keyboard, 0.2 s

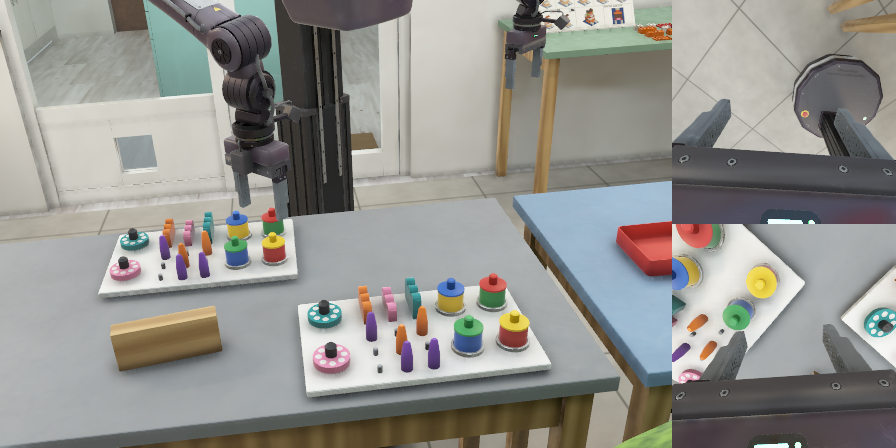R -156 530 1066, 0 100 0, 77 0 -64, 80. L 437 513 1672, 0 100 -1, -70 0 -72, 110. Base. Camera 686, -3 47 88, 100 5 0

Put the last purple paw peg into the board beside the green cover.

R> d45 r1 s1
